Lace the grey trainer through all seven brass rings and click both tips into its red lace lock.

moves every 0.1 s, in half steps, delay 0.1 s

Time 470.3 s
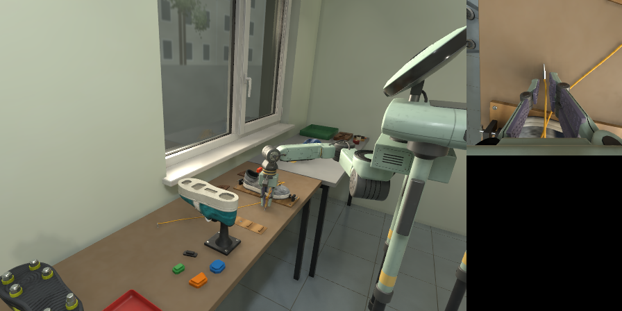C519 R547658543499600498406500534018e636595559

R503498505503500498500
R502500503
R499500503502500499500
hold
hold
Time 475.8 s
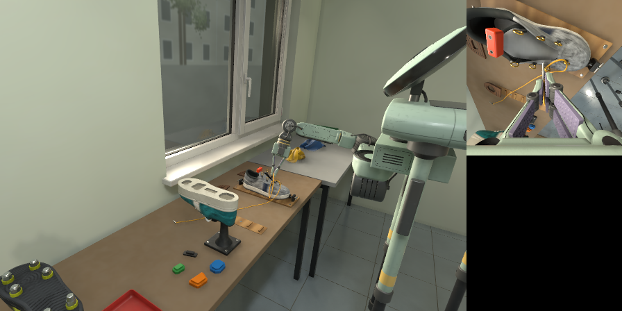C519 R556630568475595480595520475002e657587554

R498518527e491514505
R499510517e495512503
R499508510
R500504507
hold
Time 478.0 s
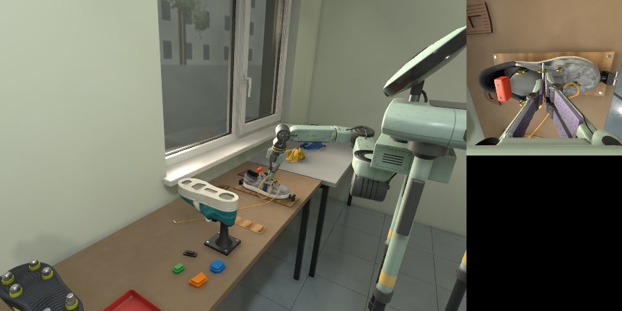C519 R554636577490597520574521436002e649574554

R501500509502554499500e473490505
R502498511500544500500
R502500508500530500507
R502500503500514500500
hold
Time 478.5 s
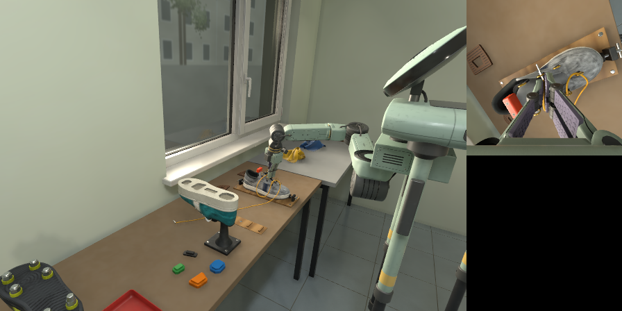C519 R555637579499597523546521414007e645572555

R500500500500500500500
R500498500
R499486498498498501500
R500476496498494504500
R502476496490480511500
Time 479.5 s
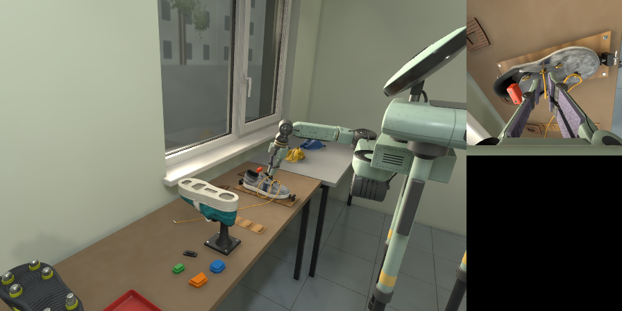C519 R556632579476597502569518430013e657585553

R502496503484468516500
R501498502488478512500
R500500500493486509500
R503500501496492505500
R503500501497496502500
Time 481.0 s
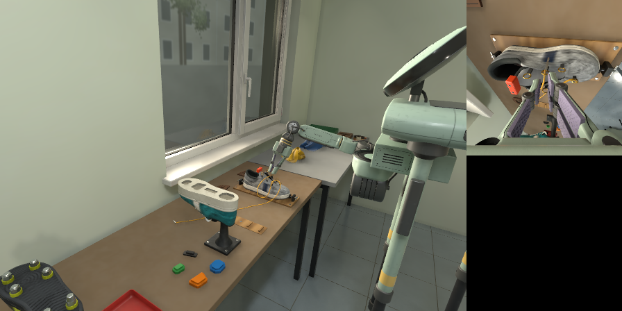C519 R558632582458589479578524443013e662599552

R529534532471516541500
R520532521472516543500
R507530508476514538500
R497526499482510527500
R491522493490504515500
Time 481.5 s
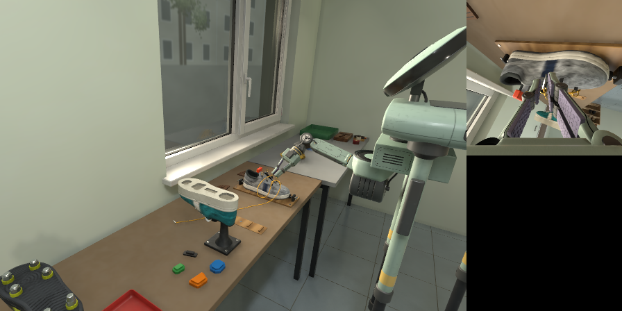C519 R563640587429563468561532427013e670622544

R491514493496500505487
R492506495500500500500
hold
R499500498
hold
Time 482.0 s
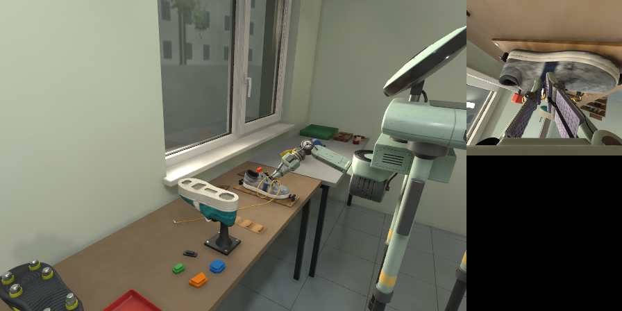C519 R562643586426559467559533426005e670624543

hold
hold
hold
hold
hold
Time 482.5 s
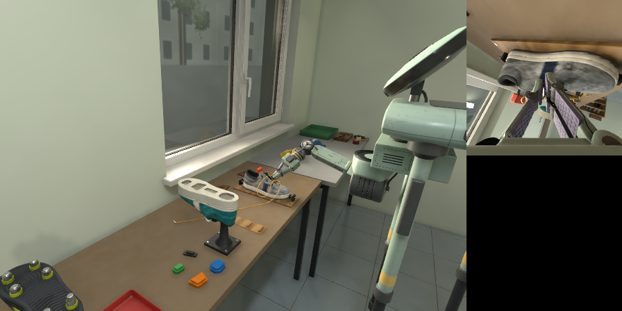C519 R562643586426559468559533426004e670624543

R507496508
R514494515
R523494530504500495500
R526502540507498489500
R527516545516496472500
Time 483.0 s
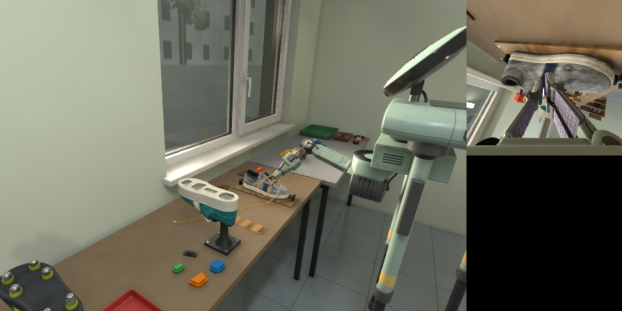C519 R565642590427561468560533427004e669621544

R522530545522494459500e475440529
R520536544528494453500
R519536543528494453500
R519536543529494452500
R516534535529494452500
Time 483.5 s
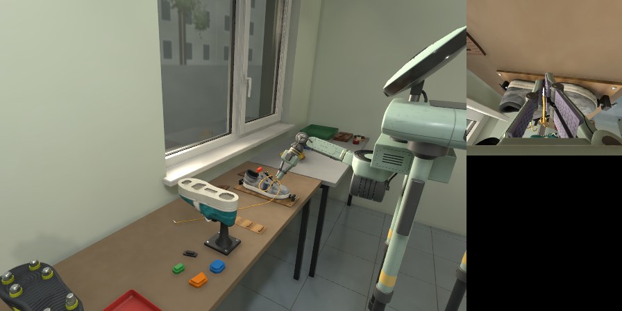C519 R571650601456588480573522436003e661605552

R511532526529494452500
R506530517528494453500
R507530515526494454500
R507530515525494459500
R509524515515496475500
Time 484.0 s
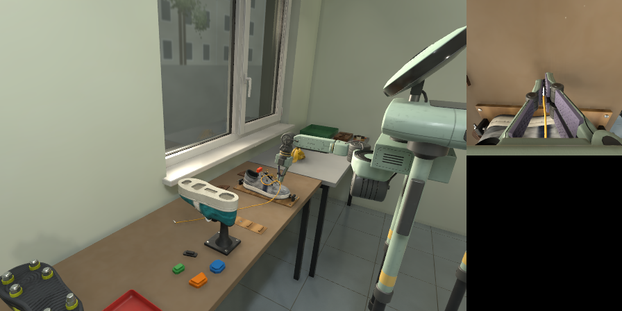C519 R574658607497600501582504443003e650593556

R509518515505498490512
R509510511
R503504505
hold
hold
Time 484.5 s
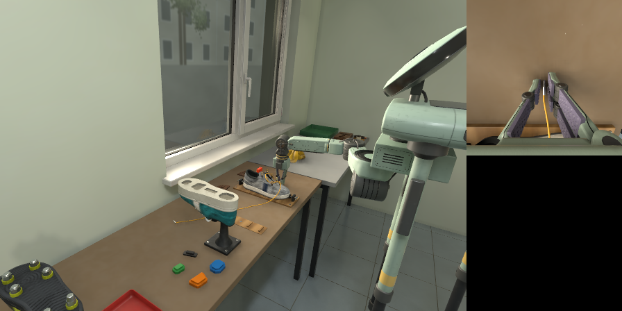C519 R575661610504600506583500445018e648593557

hold
R499502498
R493496488498500501500
R487490478495500503500
R483484473493500504500
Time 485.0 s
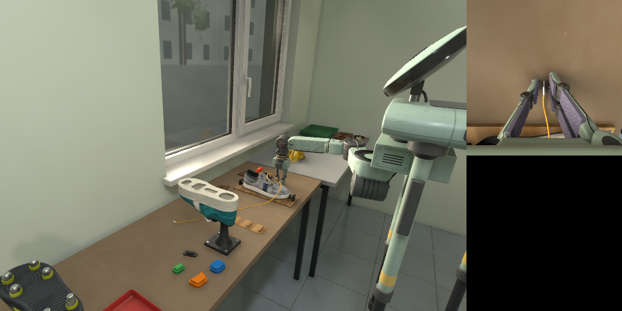C519 R574661608504600505583500445018e648593557

R485484474493500504500
R486488480495500503500
R490492487495500503500
R493496492
R497498495
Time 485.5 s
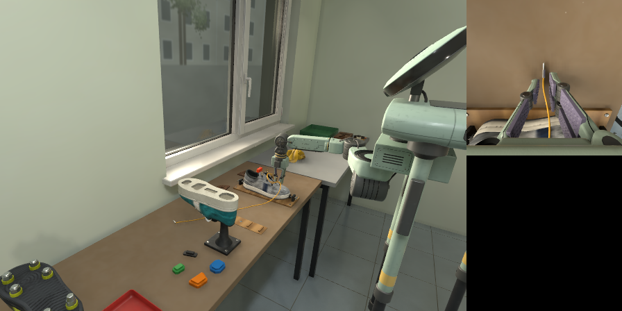C519 R571658603501600500583499445018e648592557

hold
R499498498
hold
hold
hold
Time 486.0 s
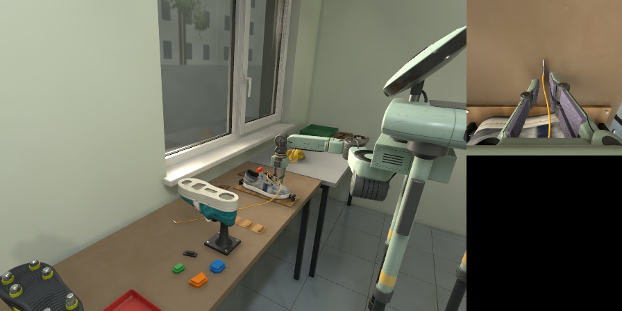C519 R570657603501600500583499445018e648592557

R501508502501502502500
R502518503
R502522503
R499520503500502500500
R498512501
R500506500500500500482
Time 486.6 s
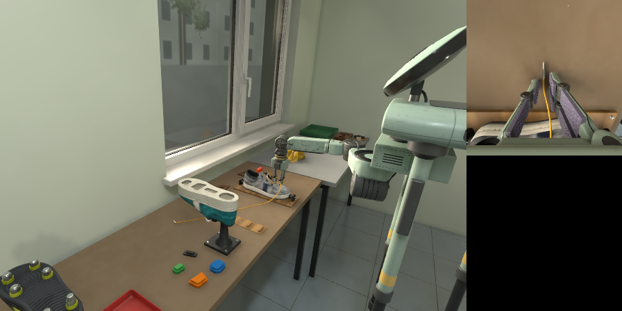C519 R570661603500600500582500443018e648594557

R501504502
R500506500
R500506500
hold
hold
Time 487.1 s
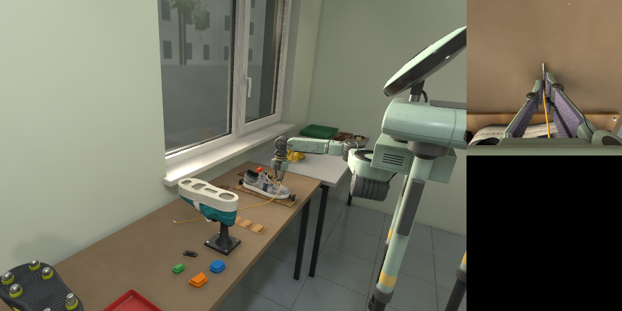C519 R570662603500600500583500444003e648595557

hold
hold
R502492503
R506474510
R516444519503492498500
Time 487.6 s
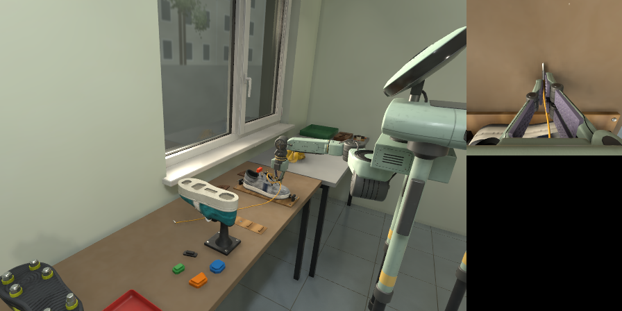C519 R571661604500600500583500444003e648593557

R524418525510480497500
R536392532520462495500
R544374539525448492500e537434480
R552360543532440490500e545432473
R552358543532436490500
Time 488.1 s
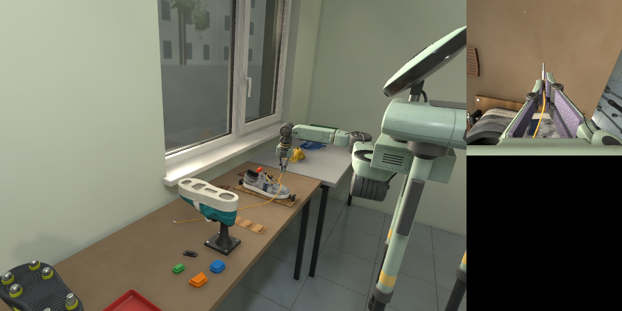C519 R579635612502599515596503471003e655579553

R549362543532436490500
R548366541532438490500
R543372537532434488500
R532392525528432485500
R501444497521426480500
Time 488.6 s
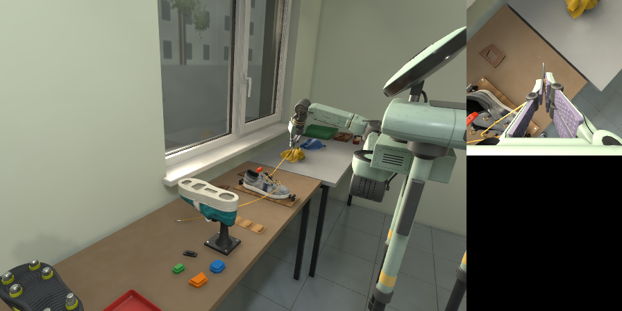C519 R591601622494591542596494527003e667566544

R471496468512422474500
R454528451506420468500
R448536445504418467500
R448538445504420467500
R448538445504418467500
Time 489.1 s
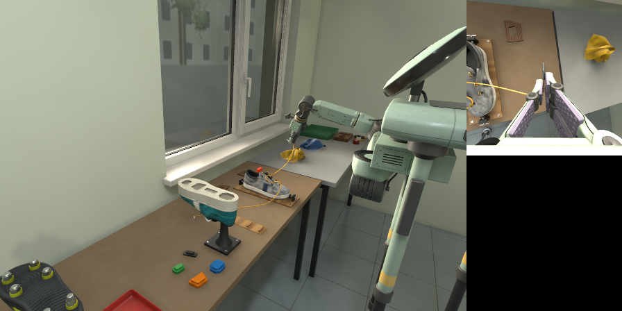C519 R583601613486589543552470580003e668568544

R450536444505418466500
R450536444504420467500
R450536444504422467500
R450540444502422464500
R454548439499430456500
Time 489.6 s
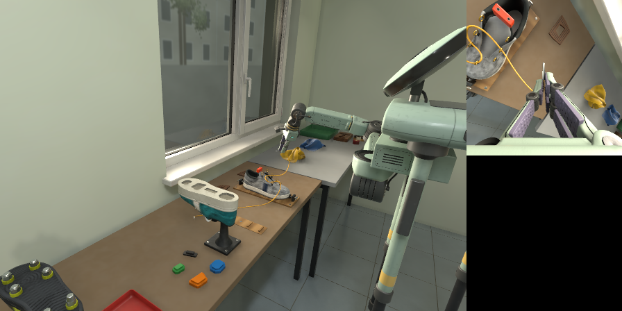C519 R570611598485592536478462590003e662569547

R457552440497444453500
R459550448497462460500
R463542462498478473500
R465536472499490487500
R463532478500496496500
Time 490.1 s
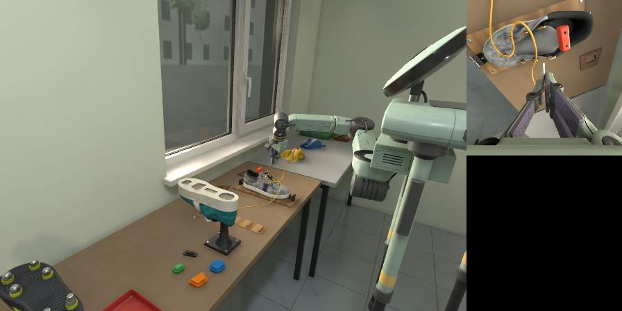C519 R559623586504595531436478574003e645566553

R466526483
R474518488500500500500
R483512491
R490508495
R493506497
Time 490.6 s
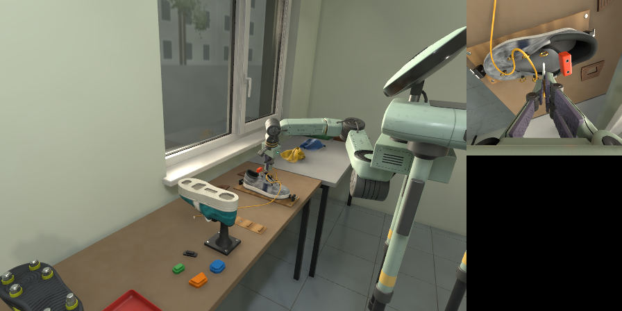C519 R552628582505595531435479573003e639568554

R495504499
R497502499
hold
hold
R500500500
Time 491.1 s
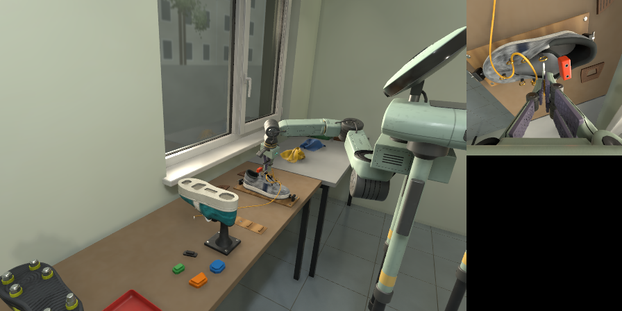C519 R551629582504595531435479573003e639568555

hold
hold
hold
hold
hold
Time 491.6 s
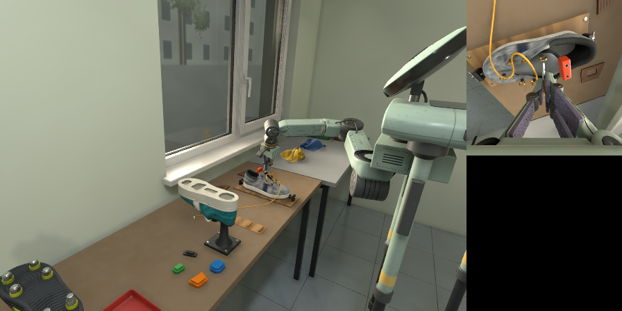C519 R551629582504595531435479573003e639568555

hold
hold
hold
hold
hold
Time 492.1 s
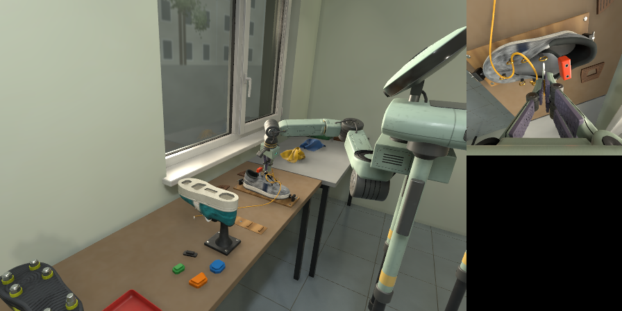C519 R551629582504595531435479573002e639568555

hold
hold
hold
hold
hold
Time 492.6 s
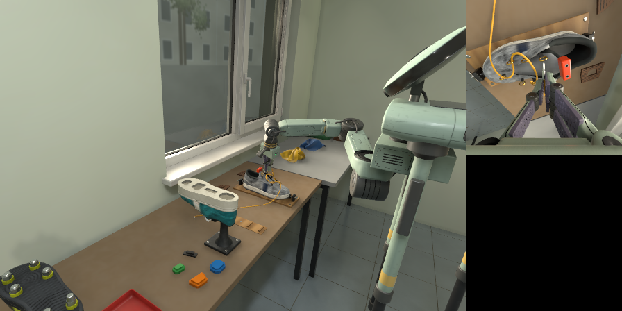C519 R551629582504595531435479573002e639568555

hold
hold
hold
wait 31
R493502492
R486506488496498505500
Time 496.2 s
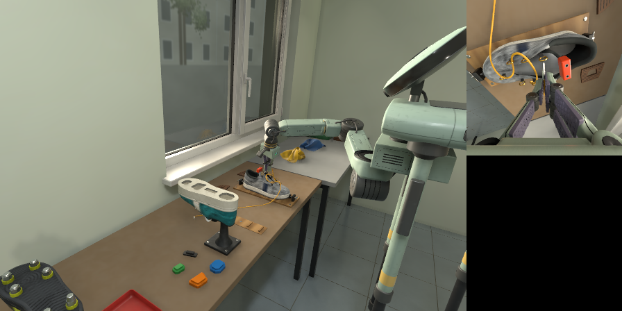C519 R551629582504595531435479573002e638568555

R483512487486494515500
R485514495476494526500
R489510497479508527500
R488506496485526518500
R488502491493530509500
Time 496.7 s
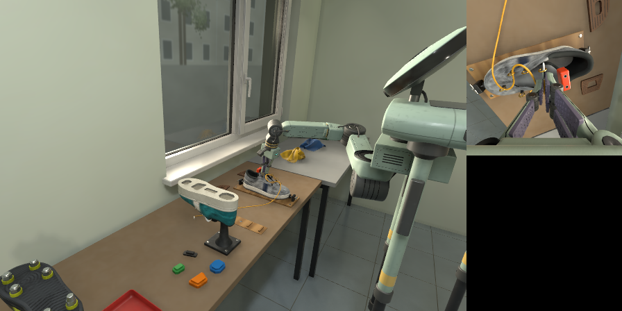C519 R548632580489598519440479577002e643576556

R488502488498526504507
R490500487499514503500
hold
R492500495
R500498500
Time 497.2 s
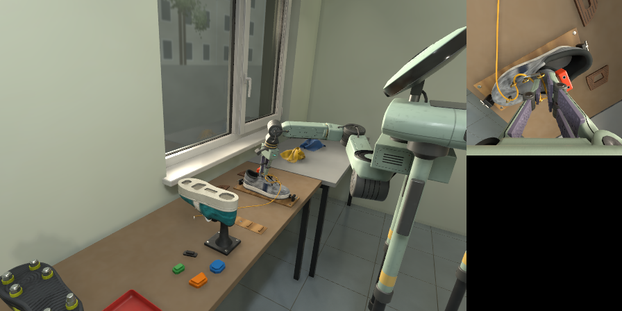C519 R546632578490598518453479586013e642575556

R502486499502498499500
R502476496504494495500
R501478495511480487500
R499486498520466479500
R497492499522460475500e471476499
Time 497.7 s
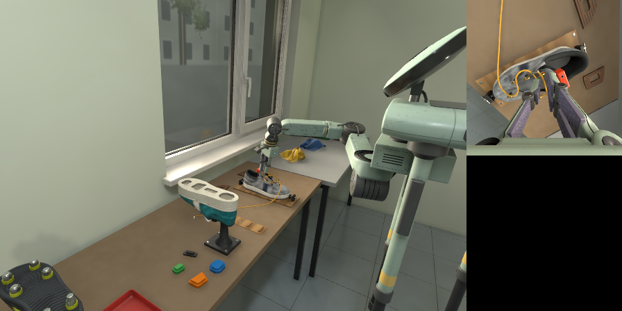C519 R546628577494597523444478580013e639570555

R497494499522462475500
R499496498518470480500
R497498499513478487500
R498498501509486492500
R500498500506492494500
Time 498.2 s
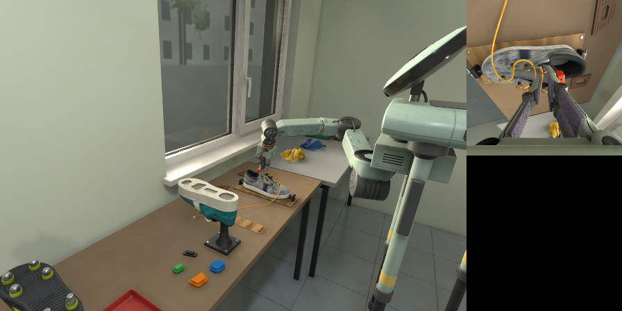C519 R546627577502593537421478558013e635566554

R500498500502496496500
hold
R500500500500498500500
hold
hold
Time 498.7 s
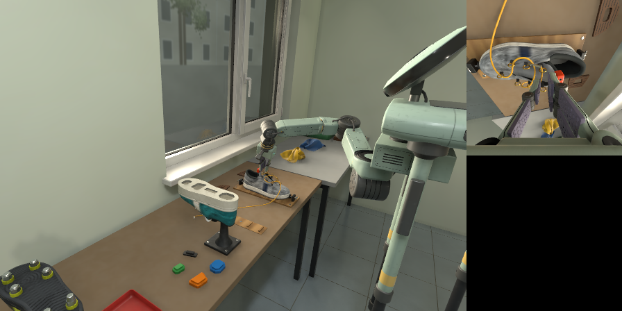C519 R546627577503592539419479554013e634566554

hold
hold
R499500498501492497503
R500500496502480492500
R500500493503460486500
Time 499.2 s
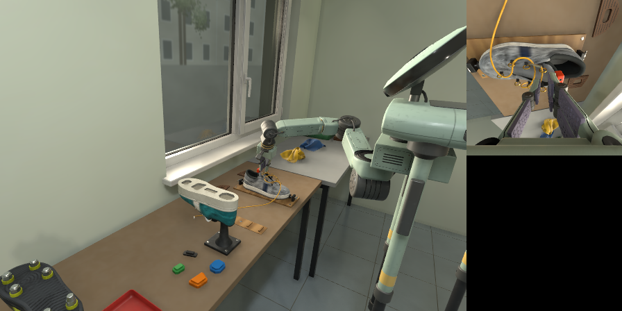C519 R545627577502592540416480551014e634565554

R501500490504444484495
R503498489505434481500e522522505
R504498488505426478500e524532509
R503502486504424476500e524522504
R501504486506426475500e522504498
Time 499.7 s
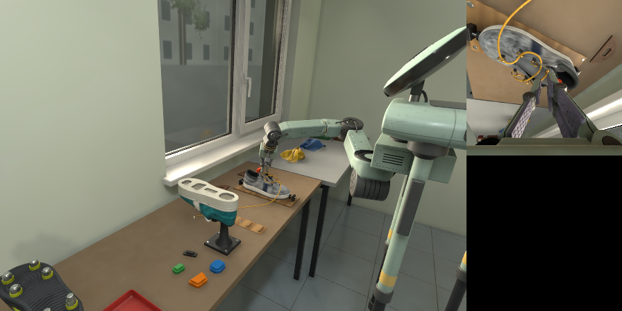C519 R546626574495590543400495499011e640569555

R501508486506426475500
R502512485505428478500
R503514486504434479500
R502512487503440482500
R501510490503456486500
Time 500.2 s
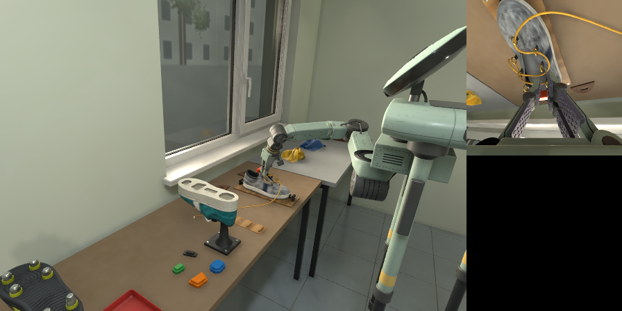C519 R546629570487590541421515441011e645569554

R501508495502472492500
R501504497501484495500
R499502498501490497500
R499500498501494497500
R500500500499496498500
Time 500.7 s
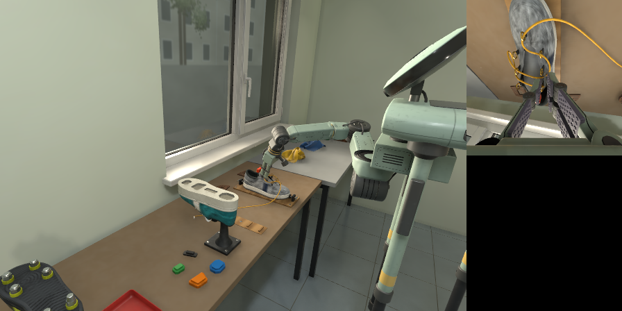C519 R546630569484590539435521427011e646570553

hold
hold
hold
R499508503
R498514504
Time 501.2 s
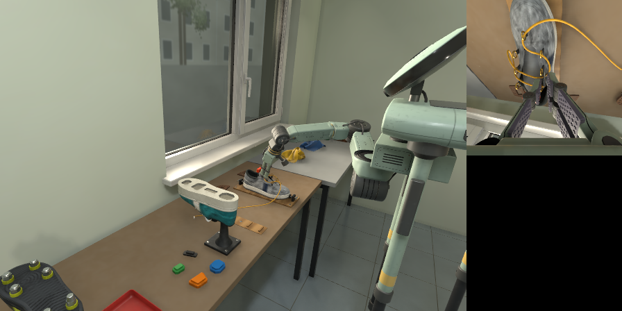C519 R546631569484591539436521426011e646570554

R497518507503500501500
R497518507
R497516507
R497512507
hold
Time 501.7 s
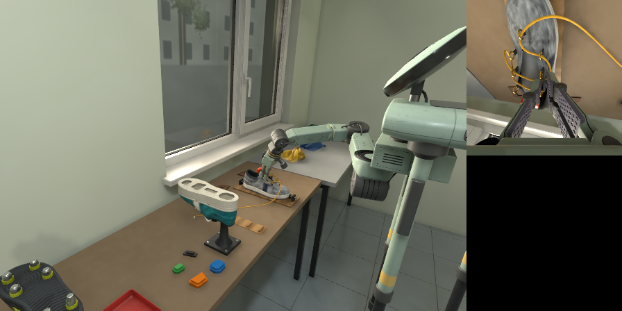C519 R546635571484590540436521426011e645572554

hold
hold
R500500500500500500489
hold
hold
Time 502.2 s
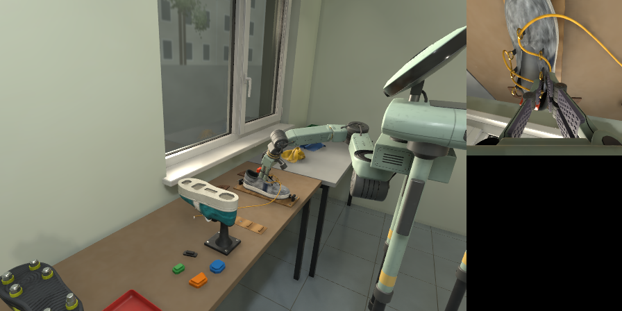C519 R546635571484590540436521426006e645572554

hold
hold
hold
hold
hold
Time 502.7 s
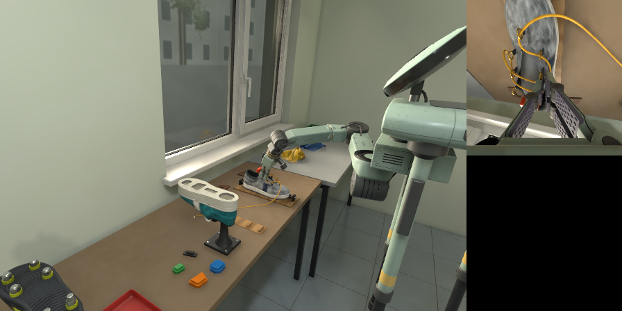C519 R546635571484590540436521426004e645572554

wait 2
R498494492
R491488482
R479480468497504502500
R466470460492512507500
R450450455485526514500
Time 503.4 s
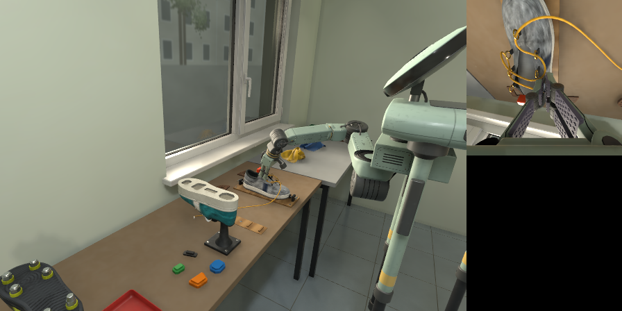C519 R543632567484591539435520427004e641570555

R438432455479536520500
R431420455477542523500
R430418453476544526500
R430418453476544526500
R427416453476544526500
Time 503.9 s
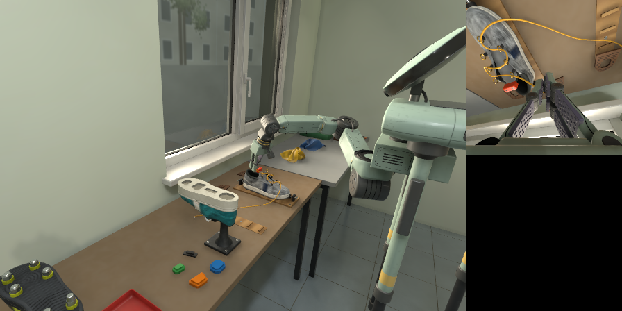C519 R526614555478593528412493452004e627565554

R426416451475544524500e435498497
R427418453475544524500e433512501
R428418454476544526500e436500494
R428416454476544526500
R429414452476544526500e438484482
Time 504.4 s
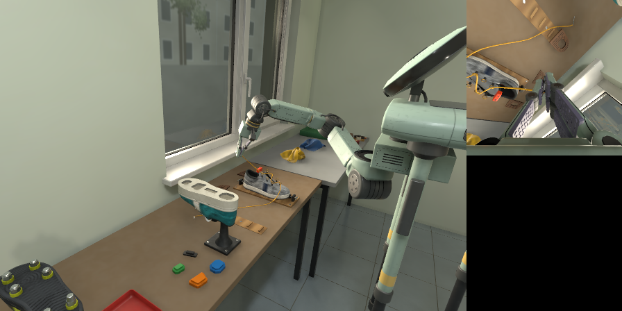C519 R508592543466592519406467494004e610562552

R426414451476544526500e433492482
R424416452476544526500e436486475
R428416454477544528500e436484471
R429414452477544528500e432488469
R427414453476544526500e432484461
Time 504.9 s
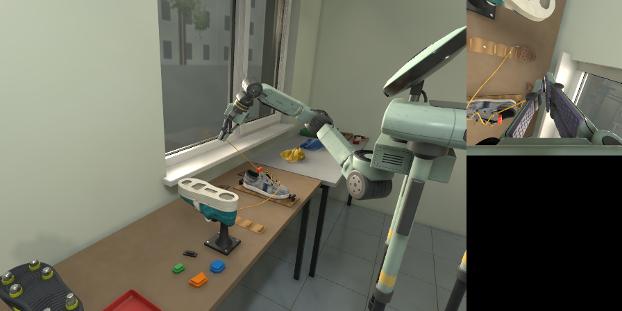C519 R489570531453587516422450538004e593559545

R424414452474544527500e426486454
R428418454476544526500e432482450
R440444466478542522500e448484457
R455476483480538517500
R487534513481528504500
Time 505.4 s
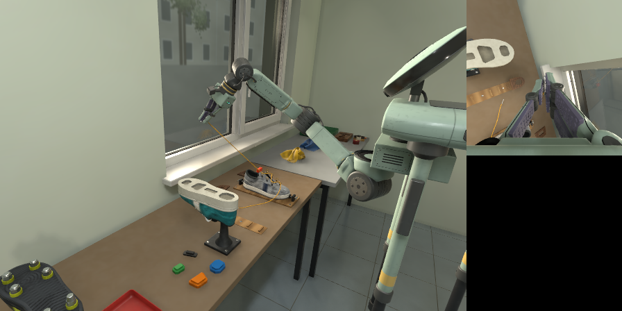C519 R472552521442579519454449573004e577554534

R512588539485518490500
R530626557486512485500
R533634559487510482500
R536638560486512480500
R533634559485512479500
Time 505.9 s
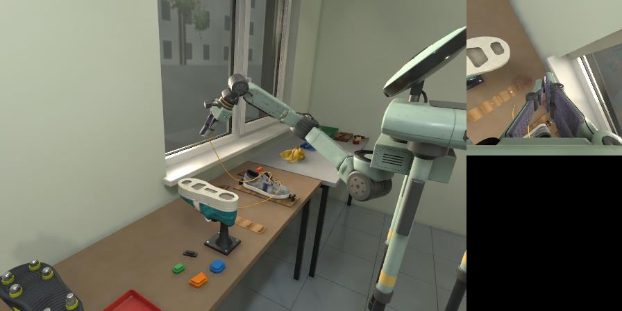C519 R476578532452586516462463585004e584568545

R533634559486512480500
R533632559486512480500
R535634558486512480500
R533634559486512480500
R534636561487512482500
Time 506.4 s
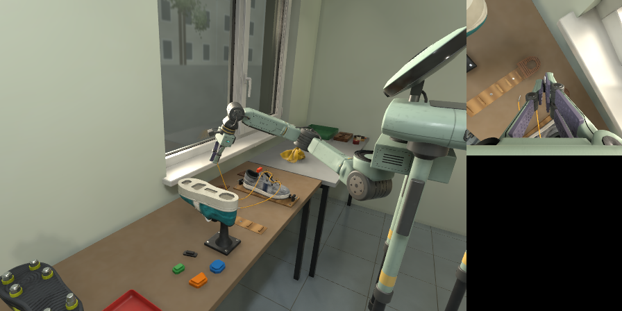C519 R485612547469595508467481593004e590585552

R533632559487512482500
R534628557487512482500
R529630555487512482500
R502612538490508487500
R473596521492506491500
